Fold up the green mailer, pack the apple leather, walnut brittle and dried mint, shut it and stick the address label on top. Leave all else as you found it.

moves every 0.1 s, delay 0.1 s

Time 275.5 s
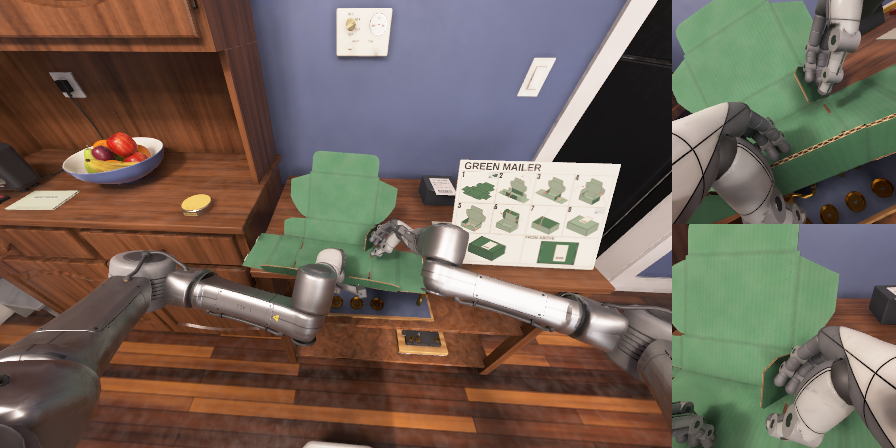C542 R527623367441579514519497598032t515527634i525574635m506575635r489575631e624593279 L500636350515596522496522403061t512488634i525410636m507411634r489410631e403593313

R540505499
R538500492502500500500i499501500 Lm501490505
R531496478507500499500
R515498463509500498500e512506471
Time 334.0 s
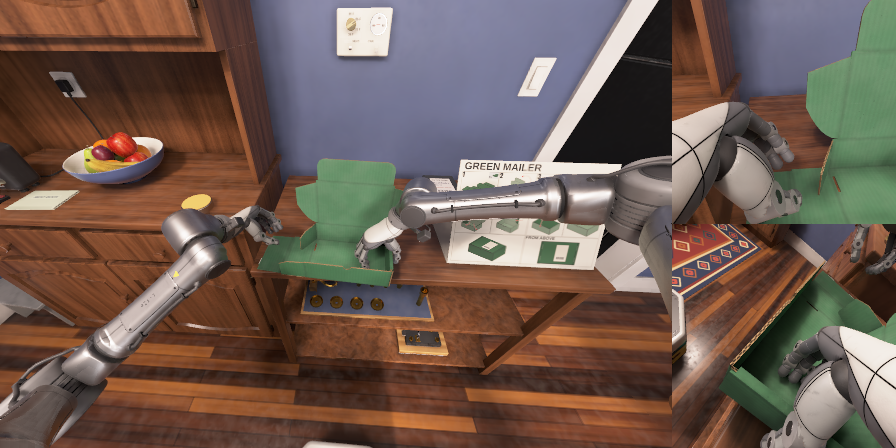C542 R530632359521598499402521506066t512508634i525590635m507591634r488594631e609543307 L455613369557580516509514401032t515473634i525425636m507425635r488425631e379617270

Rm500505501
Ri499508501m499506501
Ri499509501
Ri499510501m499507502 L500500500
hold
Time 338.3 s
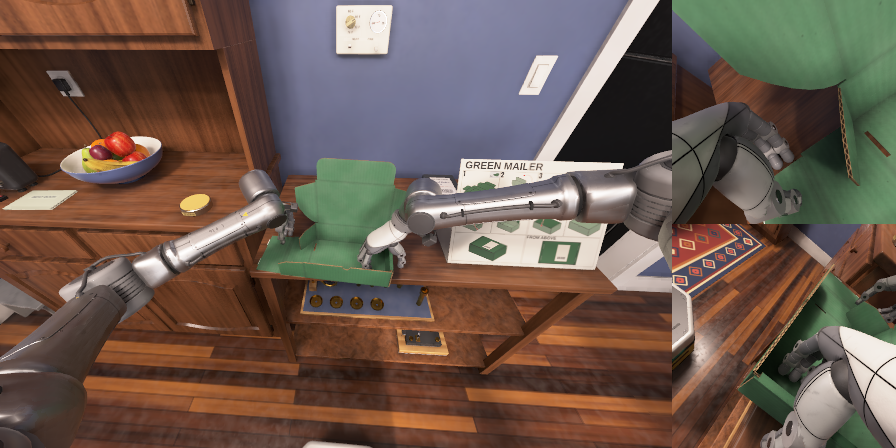C542 R531630353524597498403524506070t512508634i525594636m507594636r488594631e611539304 L456633386497598480487480403032t515473634i525425635m507425635r488425631e391594305

L496503485499495500500
L497503486499496500500
L498503490499497500500
L499502495
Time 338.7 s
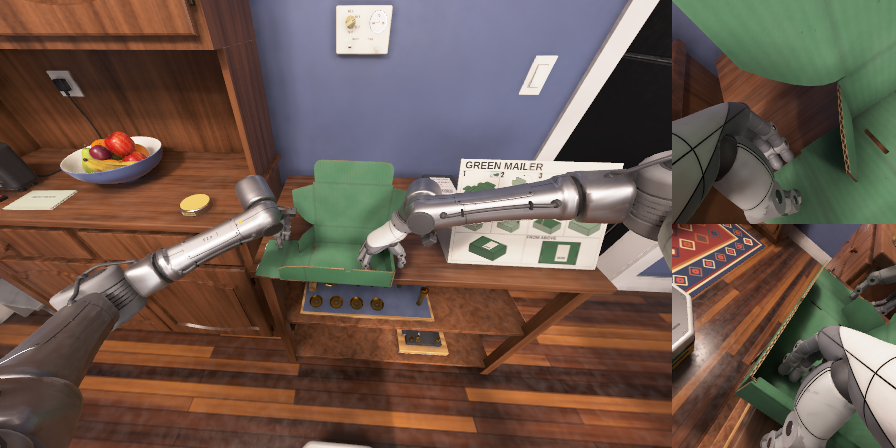C542 R531630353524597498403524506070t512508634i525594636m507594636r488594631e611539304 L454633381498598481494481402032t515473634i525425635m507425635r488425631e388595302

L500495497501500497500
L500487497503500494500e501497502
L500486494506499490500
L501490491508499487500
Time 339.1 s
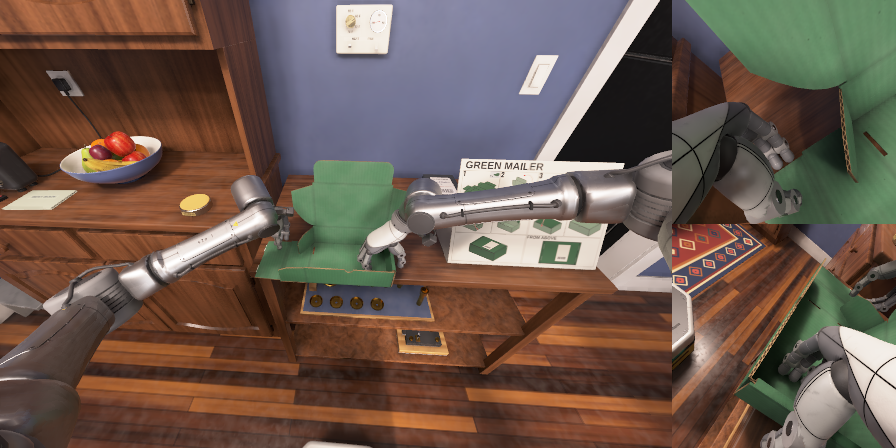C542 R531630353524597498403524506070t512508634i525594636m507594636r488594631e611539304 L454632380501598482494482402032t515473634i525425636m507425635r488425631e386595300

R500501498 L501496488509500486500
L502498488510500486500
L502500488510499485500
L502500487510499485500
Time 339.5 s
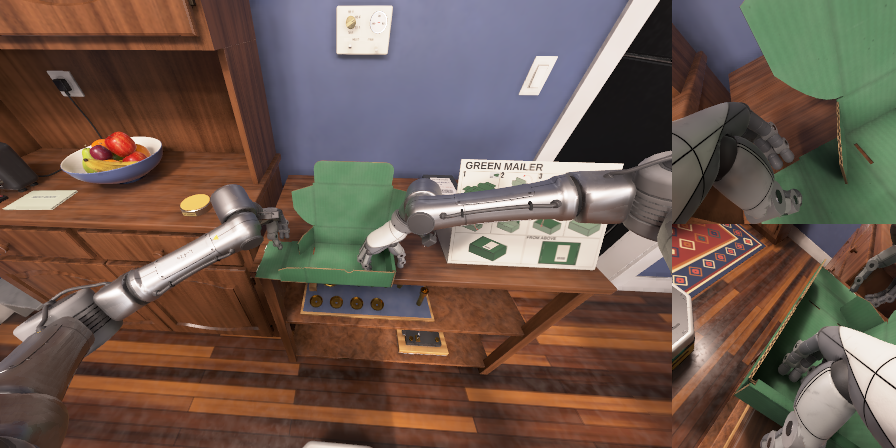C542 R531631353524597498403524506070t512508634i525594636m507594636r488594631e611540304 L456628377521598495493496400032t515473634i525425636m507425635r488425631e380601290

L502500487510499485500
L503500488509500486500
L502501491506500490500
hold
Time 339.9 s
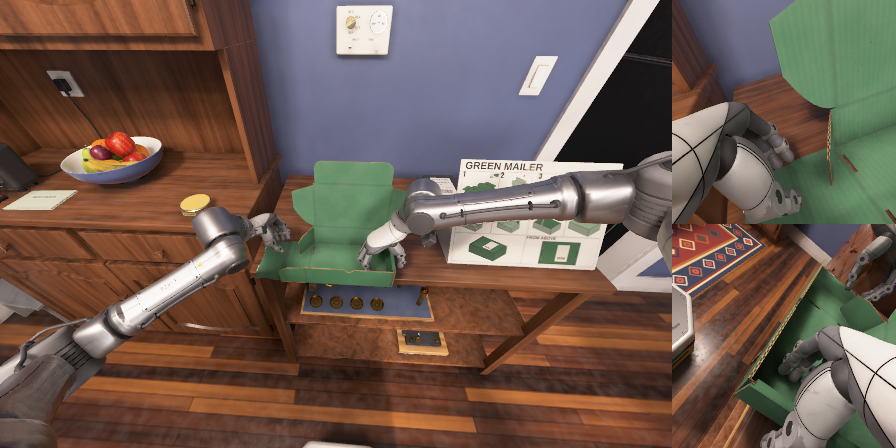C542 R531631353524597498403524506070t512508634i525594636m507594636r488594631e611540305 L458627373540591508494511401032t515473634i525425636m507425635r488425631e376610277

L501501498
hold
hold
hold
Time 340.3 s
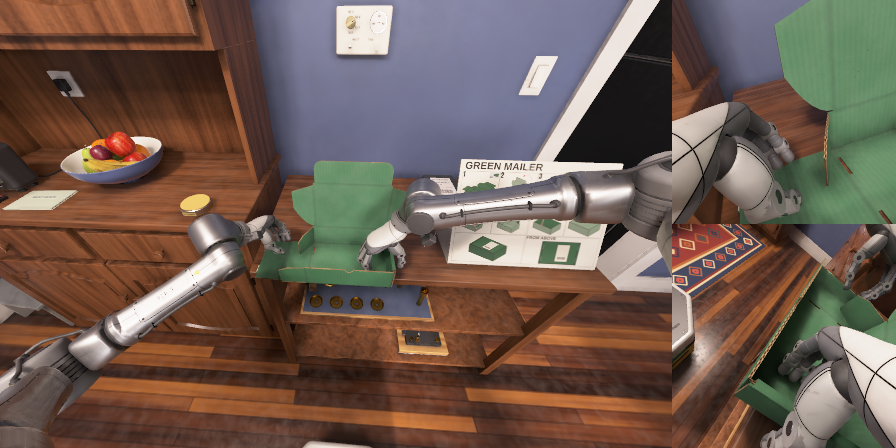C542 R531631353524597498403524506070t512508634i525594636m507594636r488594631e611540305 L458627372544589510495514401032t515473634i525425636m507425635r488425631e376611274

hold
R502500498 L500500497
hold
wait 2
R494501510 L513503495500502494500
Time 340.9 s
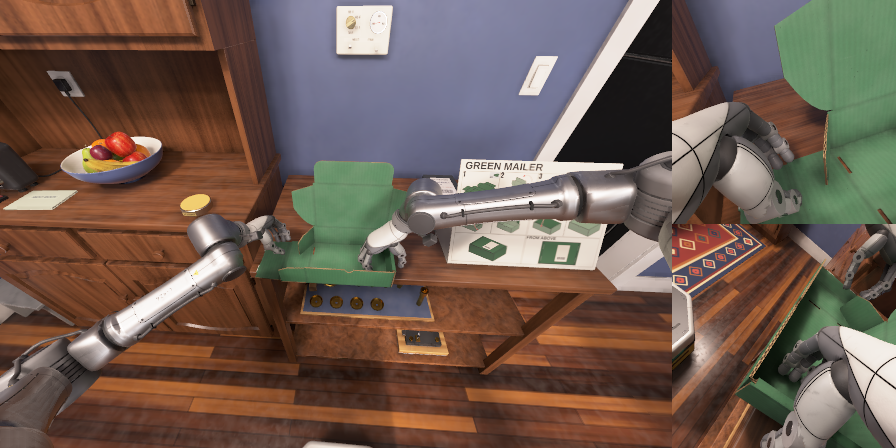C542 R532630353524597498403524506070t512508634i525594636m507594636r488594631e611539304 L458627372544589510495514401032t515473634i525425636m507425635r488425631e376611274

R489501519501501500500 L523505493500503489500
R492505515 L518505494500503491500
R499510505 L507502497
R502513499
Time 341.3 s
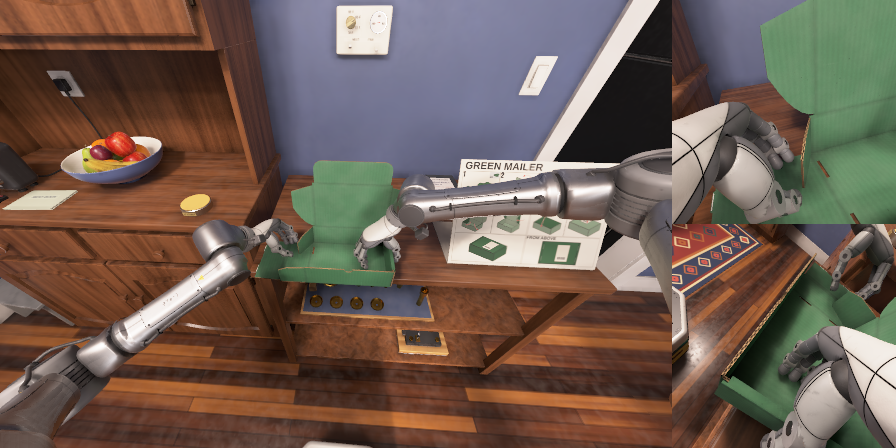C542 R529631358524597498403524507070t512508634i525594636m507594636r488594631e607541307 L464628370553584509493514401032t515473634i525425636m507425635r488425631e379615272

R504517498500501499500t500501500i499501500 L503501498500500499500
Ri499502500 L514504493504500496500
R505516499m499503500 L525505489507501494500
R505516498500500496500t500502500i499504501 L532505489507501494500
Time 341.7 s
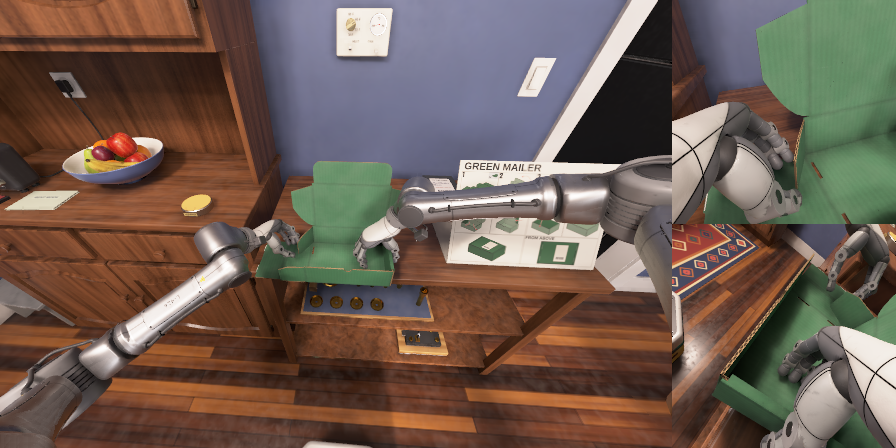C542 R528632360521598499403521507068t511507634i526591635m507592635r488594631e608543308 L465628370555583509493515401032t515473634i525425636m507425635r488425631e380618272

Rt500503500i498505501m499504501 L532503494505501496500
Ri498505501m500504501 L529503501504501497500
Ri498506501m500505501 L526502507503501497500
Ri498507501 L525503515502501498500
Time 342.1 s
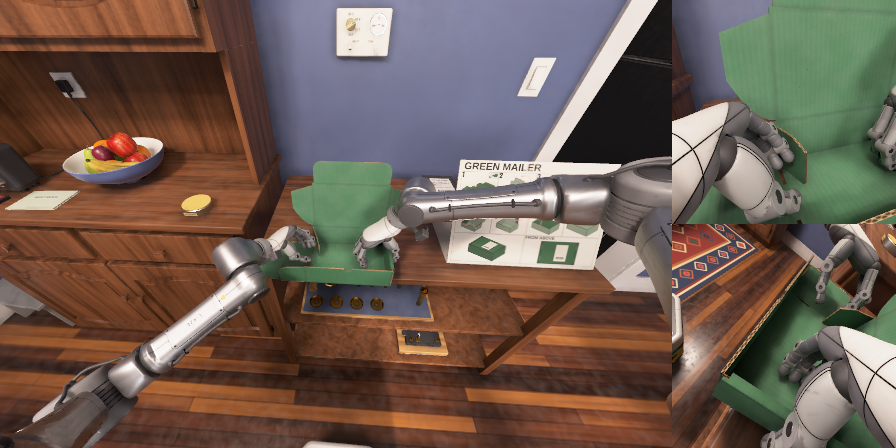C542 R528632360520598499402520507067t512508634i525591635m506592635r488594631e608544308 L479629368561578516493525403032t515473634i525425636m507425635r488425631e390627269

Rm500505501 L524503520502500499500
Ri498507501m500505501 L515503515501500499500
R504516498i498508501m500505502 L504501503
L489501487e490495500
